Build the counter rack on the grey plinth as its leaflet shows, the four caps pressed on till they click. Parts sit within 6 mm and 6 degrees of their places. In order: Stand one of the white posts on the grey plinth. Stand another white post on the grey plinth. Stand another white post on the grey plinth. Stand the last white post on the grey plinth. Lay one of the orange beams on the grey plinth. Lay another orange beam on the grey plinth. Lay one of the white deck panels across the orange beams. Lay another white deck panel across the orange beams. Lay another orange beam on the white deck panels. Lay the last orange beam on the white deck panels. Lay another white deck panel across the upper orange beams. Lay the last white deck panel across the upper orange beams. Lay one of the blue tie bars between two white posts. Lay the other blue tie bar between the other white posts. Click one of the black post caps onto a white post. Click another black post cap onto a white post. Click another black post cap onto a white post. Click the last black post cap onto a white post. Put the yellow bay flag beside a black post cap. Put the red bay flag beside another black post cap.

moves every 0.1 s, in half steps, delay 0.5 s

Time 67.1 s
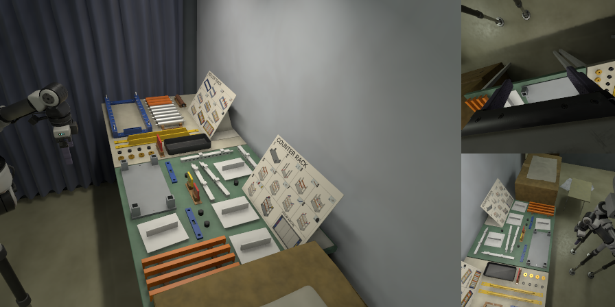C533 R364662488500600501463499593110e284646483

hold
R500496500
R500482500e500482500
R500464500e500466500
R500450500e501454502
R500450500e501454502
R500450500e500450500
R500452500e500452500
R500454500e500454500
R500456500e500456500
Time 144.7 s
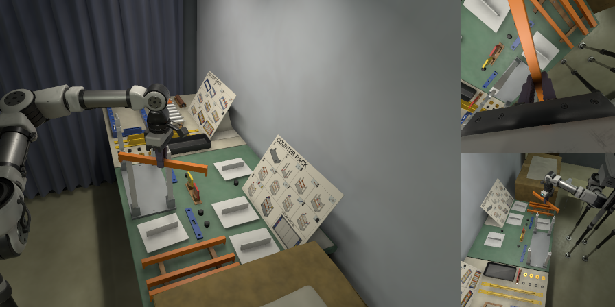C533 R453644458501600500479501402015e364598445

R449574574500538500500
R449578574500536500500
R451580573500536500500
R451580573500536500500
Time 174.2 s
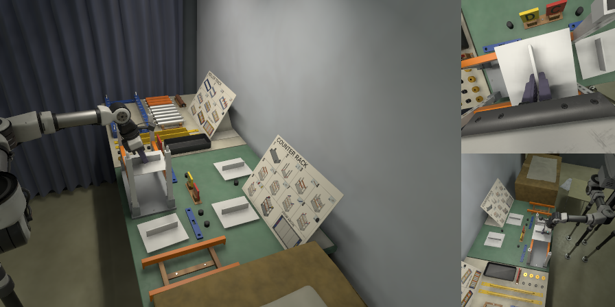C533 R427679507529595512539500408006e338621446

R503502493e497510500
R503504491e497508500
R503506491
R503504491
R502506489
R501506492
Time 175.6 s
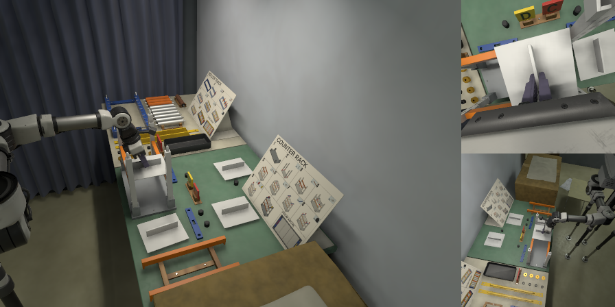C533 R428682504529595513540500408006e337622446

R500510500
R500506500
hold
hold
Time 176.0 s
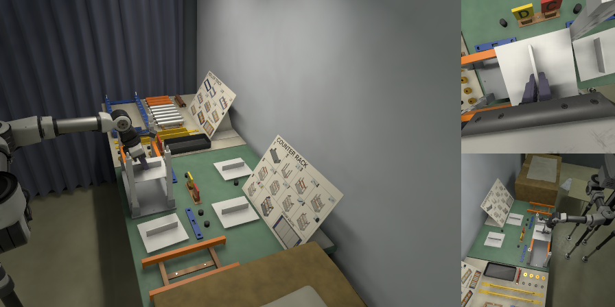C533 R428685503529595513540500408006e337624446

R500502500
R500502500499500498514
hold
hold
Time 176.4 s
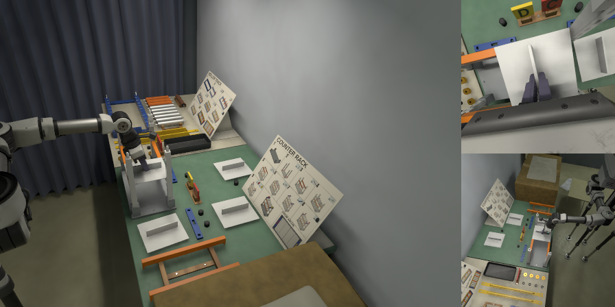C533 R428686503528595513540501408006e337624446

hold
hold
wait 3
R503464500
R512434504
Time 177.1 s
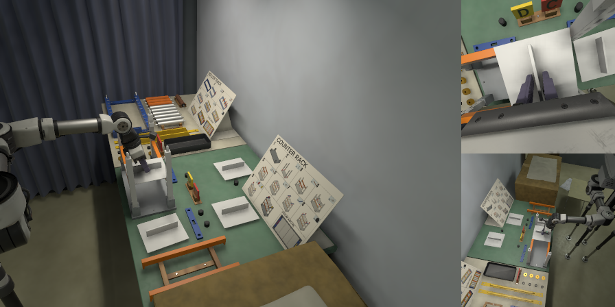C533 R428686503529595513540500408020e336624446

R544430518
R579456530501500502508
R607474538
R611480540
R609482541
R609484541
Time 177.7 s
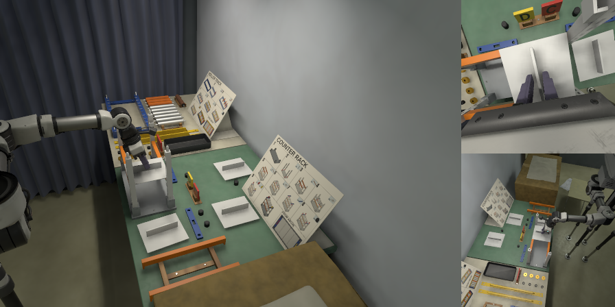C533 R430678504529595513540500408020e339620447

R613490536
R614496528503502500500
R613510511
R609526492
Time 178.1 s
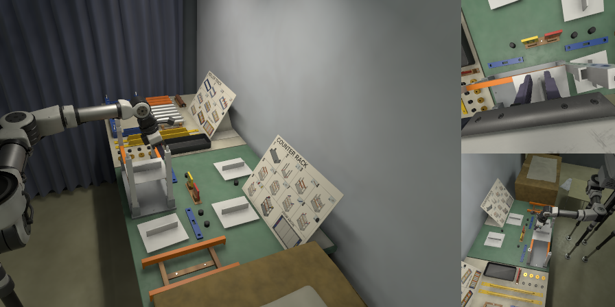C533 R448673510529595513540500408028e355618454

R600544469
R592556453
R582562443
R576564437
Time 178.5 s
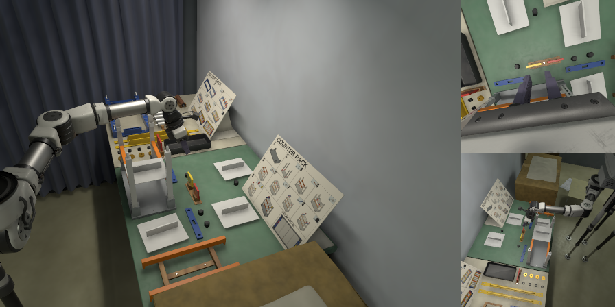C533 R470670517529595512540500408028e379619458

R574566434
R574566434
R574566434
R571566438
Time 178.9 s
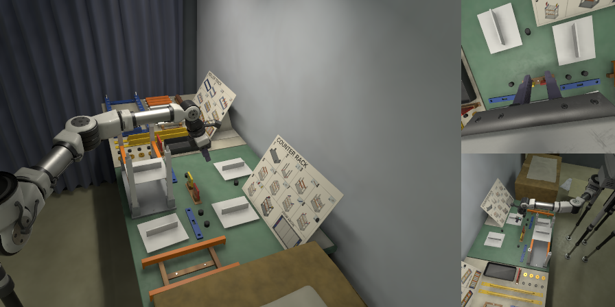C533 R490677512529595513539501408028e397623457

R565568443
R553570453
R533560470
R515544487
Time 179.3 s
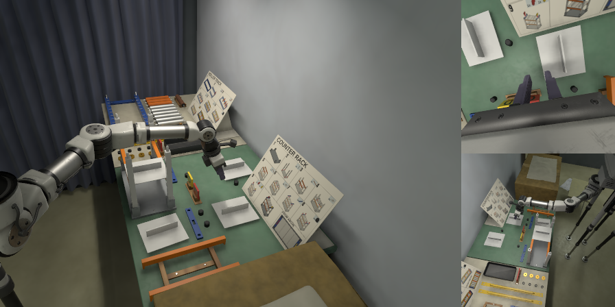C533 R506690500529595513539501408028e406628455

R503524498
hold
hold
hold
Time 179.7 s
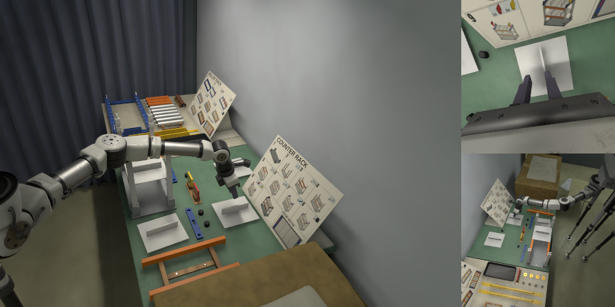C533 R520706488529595513539501408028e419636451

hold
R500526500497498500500
R498550501
R500560500
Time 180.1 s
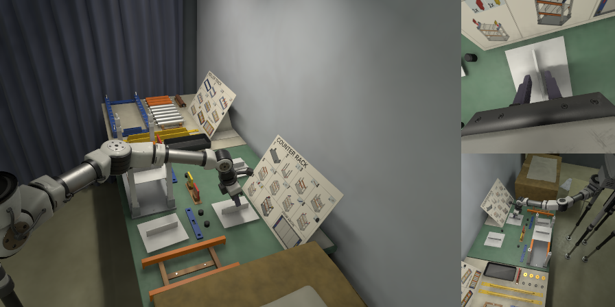C533 R521710487529595513539501408028e420638450

R501542502
R500524500
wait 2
R499500498500500500472
hold
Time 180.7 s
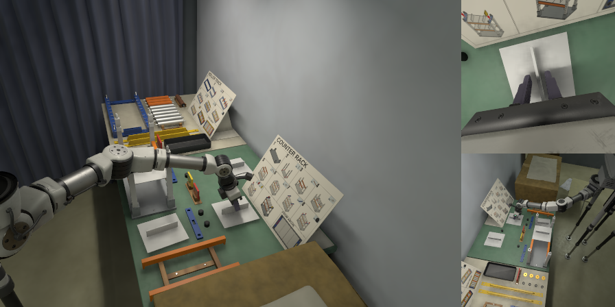C533 R521719487529595512540500408028e421643449

hold
hold
hold
hold
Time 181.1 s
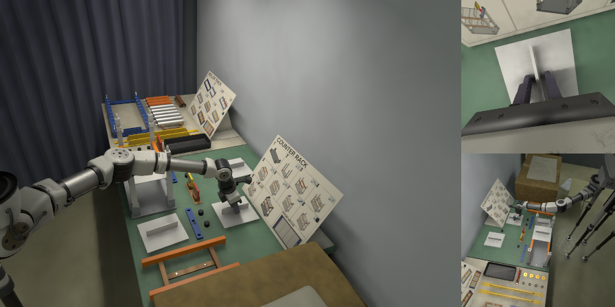C533 R521721487529595512540500408028e421644449

hold
hold
R498464504
R490428510
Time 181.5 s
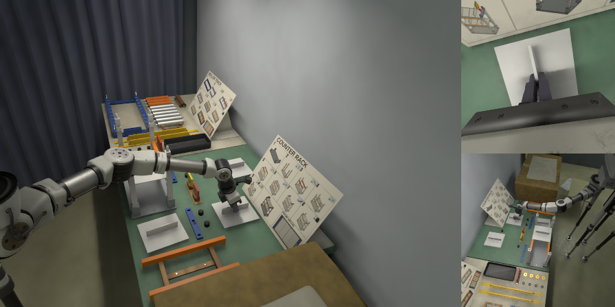C533 R520721487529595513540500408006e421644449

R471400525
R450402537
R437406549
R435408553
R435408553
R433408551
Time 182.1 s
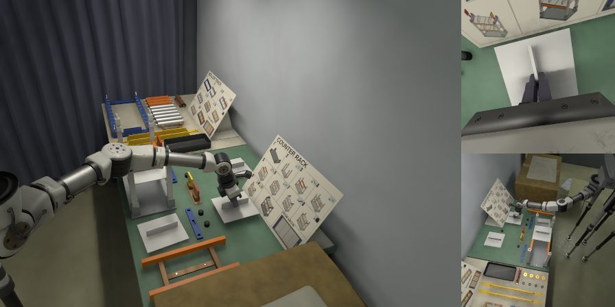C533 R518710489529595513540500408006e417638451

R435410550
R435412553
R435410553
R433410554
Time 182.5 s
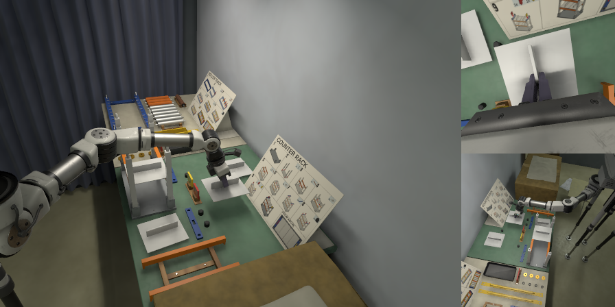C533 R507694497529595512540500408006e408630455

R432412552501500502500
R429418552
R418432550
R406450546
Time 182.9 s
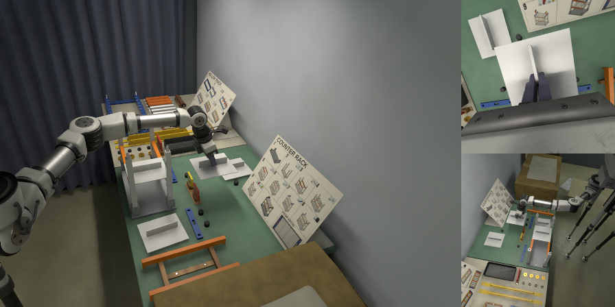C533 R494676508529595512540500408006e399622457

R392478541
R388502535
R386524528
R387536523
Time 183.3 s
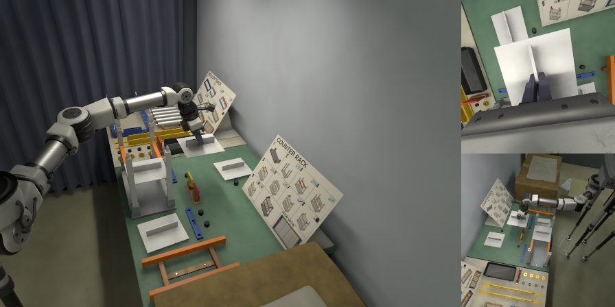C533 R478657519528595513540500408006e390613457

R387542520
R389544519499500498500
R389544519
R392544519
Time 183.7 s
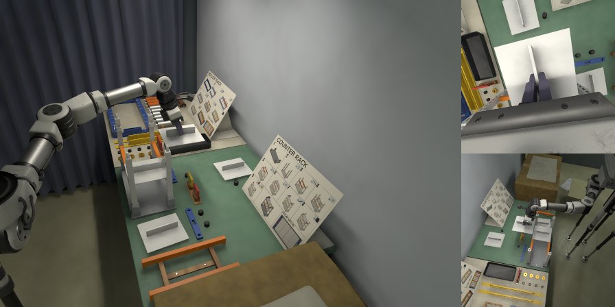C533 R455656526528595513540501408006e374613457

R401548518
R417554514
R448552509
R478542503
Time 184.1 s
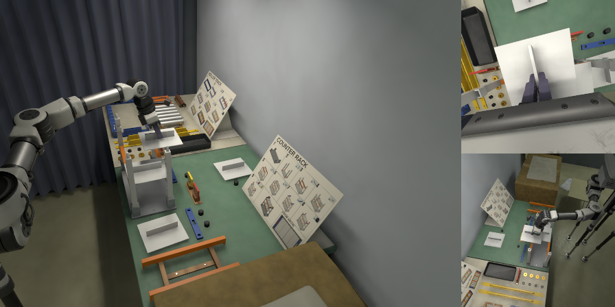C533 R436664530529595513540500408006e362617455

R496524501
hold
hold
hold
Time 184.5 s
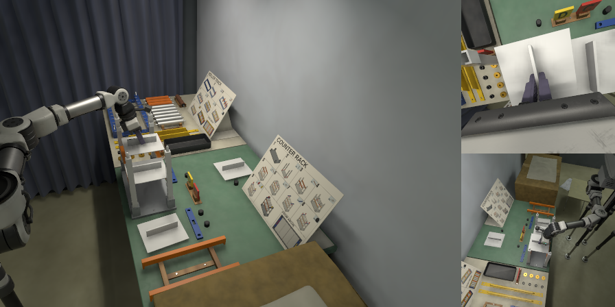C533 R416676534529595512540500408006e348624452

hold
R501500502
R499502506
R496504508
R494504509
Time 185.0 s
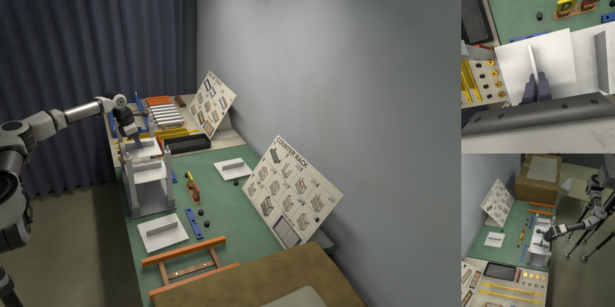C533 R416679534529595513540500408006e348626452

R495504511
R497506509
R496508508
R496508505
R496508505
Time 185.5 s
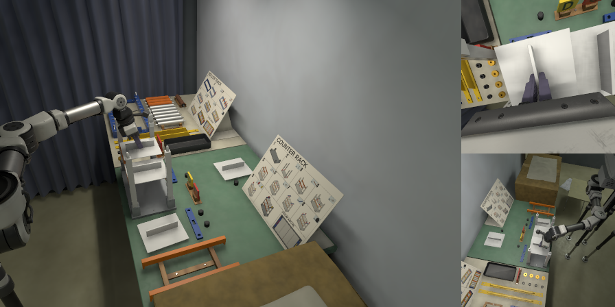C533 R415680535529595512540500408006e349626452

R498510504
R498510504
R500510503
R500510500
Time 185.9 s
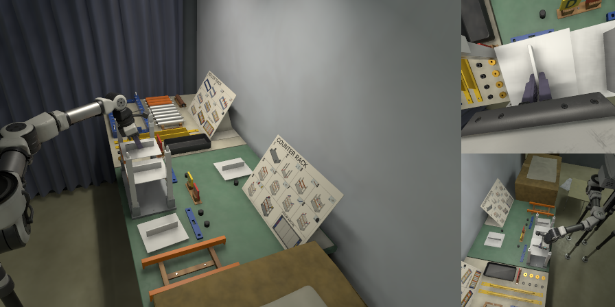C533 R414681537529595512540500408006e350627453

R502512499
R502512499
R500508500
hold
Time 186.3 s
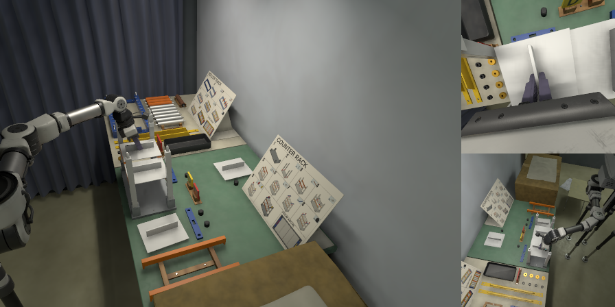C533 R414684538529595513540500408006e350628453

hold
R500502500
R500502500500500500514
hold
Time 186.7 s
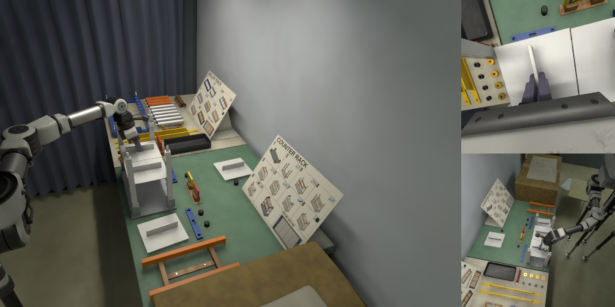C533 R414686538528595513540500408006e350629453

hold
hold
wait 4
R502464496
R508432487498500501518
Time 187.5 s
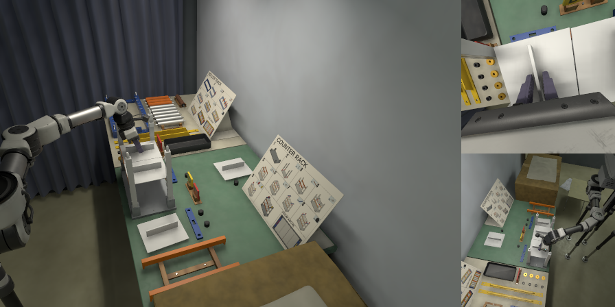C533 R414686538528595513540500408020e350630453

R525428456498500504500
R544456420496500505500
R557478399497500507500
R559484396497500507500
R559486393496500508500
R561486392496502508500
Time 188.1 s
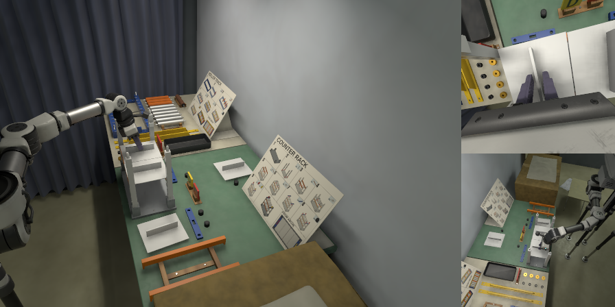C533 R415680537528595513540500408020e350626453

R559488393496502508500
R559490393496500508500
R559498393496500508500
R560506394496500508500
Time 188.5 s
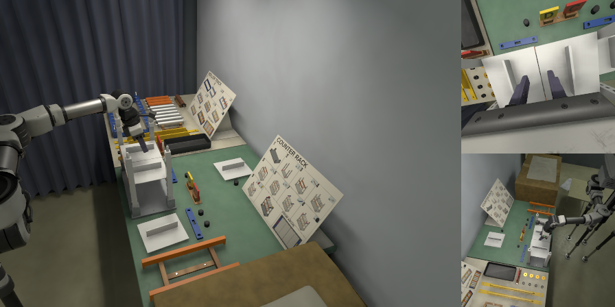C533 R425673519524596512540501408038e345619450

R559522396495500506500
R558534398495500506500
R555546401496500508500e550508519
R553554405496500508500
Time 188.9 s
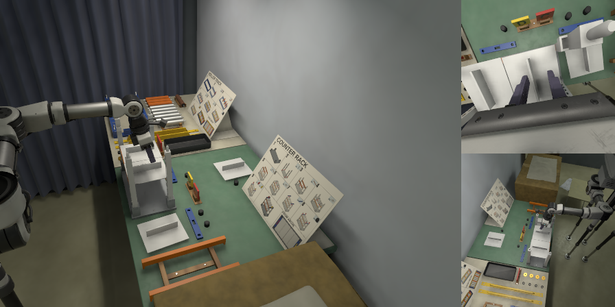C533 R437670498519598509540501408038e346613449

R551560406496500508500
R551560408496502508500
R551560408496502508500
R551562408497500507500
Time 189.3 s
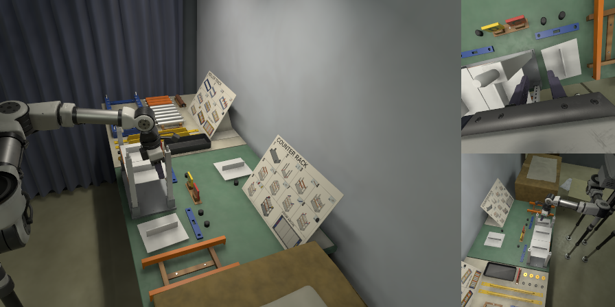C533 R450675474513599506540501408038e356610452

R551562408497500507500
R552562410497500507500
R548564418497500507500
R540566431496500505500
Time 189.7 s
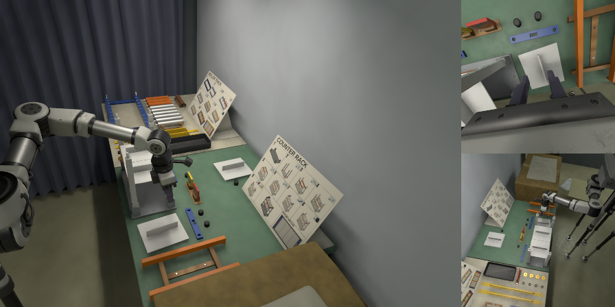C533 R460687456507600504539501408038e369613456

R523558457
R510546479
R502524496
R500510500500500500500
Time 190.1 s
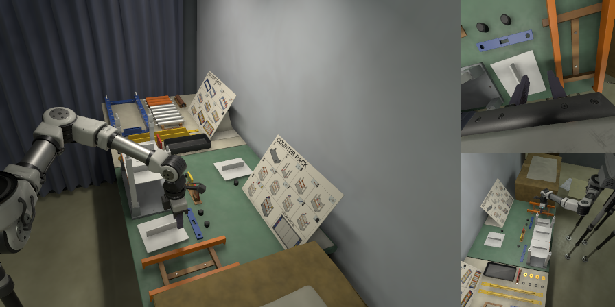C533 R469698440503600502540501408038e382617458

hold
hold
R500498500
hold
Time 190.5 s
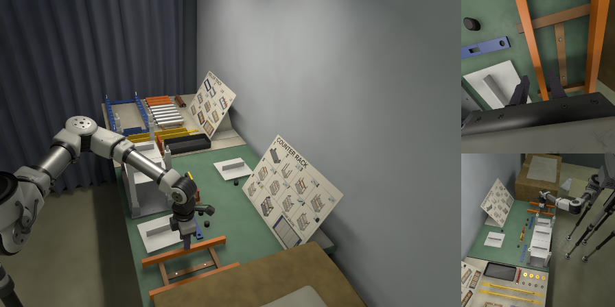C533 R475710430501600501540500408038e394623458

hold
hold
R500522500
R500544500
R499550498
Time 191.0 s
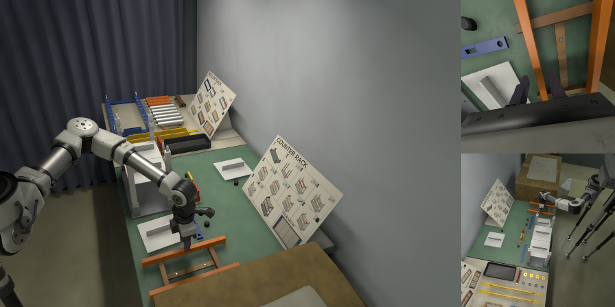C533 R475711430501600501539500408038e394624458

R500536497
R500518500
hold
hold
R500500500500500500462
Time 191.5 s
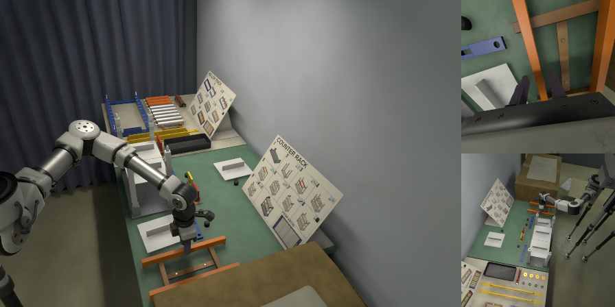C533 R475717430501600501540500408038e395627458

hold
hold
hold
hold
hold
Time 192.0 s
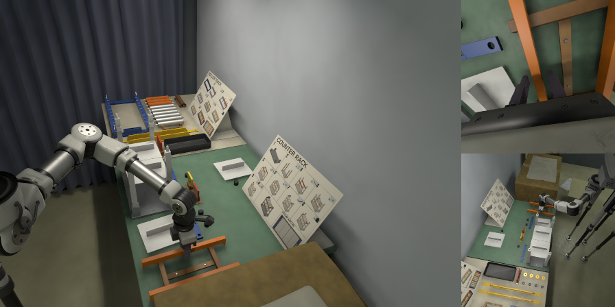C533 R475720430501600501540500408038e396629458

hold
hold
R500466500
R500430503500496500500e486466500
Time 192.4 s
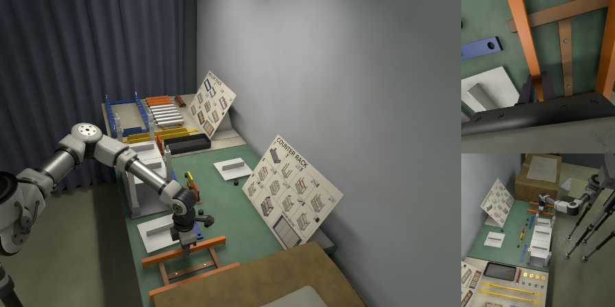C533 R475720430501600501540501408015e396629458

R493402522500486500500e468450500
R483400541500476500500e456450499
R477402558500468500500
R474404564500464500500
R474408567501462502500
R475408569501462502500
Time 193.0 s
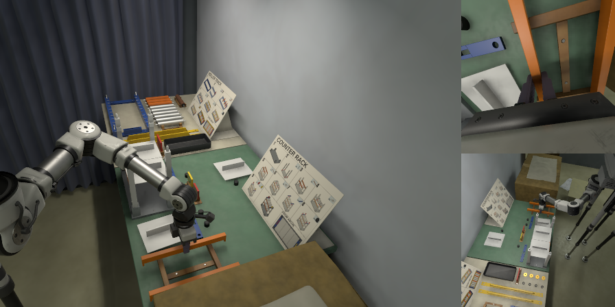C533 R475714430501600501540501408015e394625458

R475408566500462500500
R475406566500462500500
R474406567501462502500
R474408567501462502500e475464486
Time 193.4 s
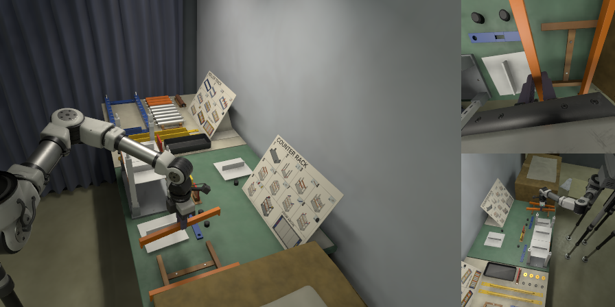C533 R471694440501600501558500418015e384615457

R474408567500462500500e478488493
R475410569500462500500e482492495
R473414573500460500500e489480491
R471420577501460502500e494470487
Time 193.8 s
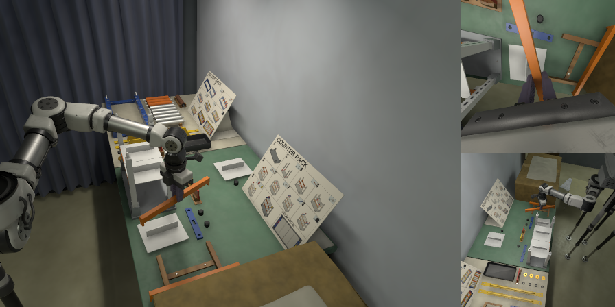C533 R466675453501600501577500436015e376605455

R468434583501460502500
R465448590501460502500
R461468598500460500500
R460478603502460499500
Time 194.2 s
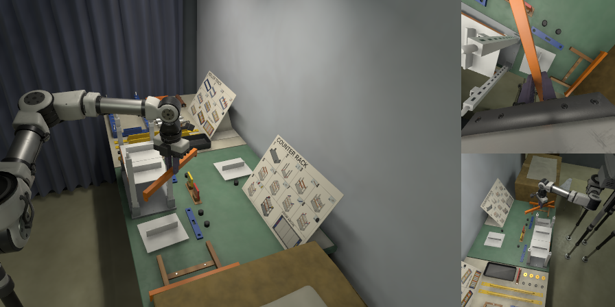C533 R461657466500600501591500459015e371601453

R460490606503462500500
R459496609501462502500
R459500609501462502500
R459502609503462500500
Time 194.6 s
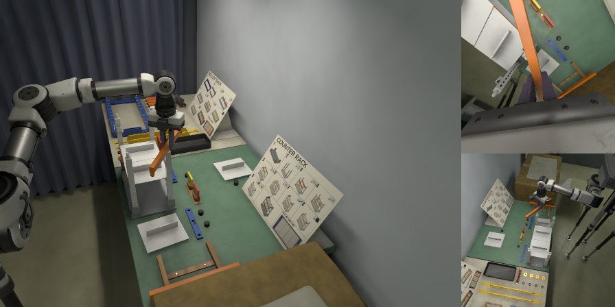C533 R453642485499600501599501490015e371596451

R461512598503466500500
R468524583503472500500
R481534553501482502500
R493536525
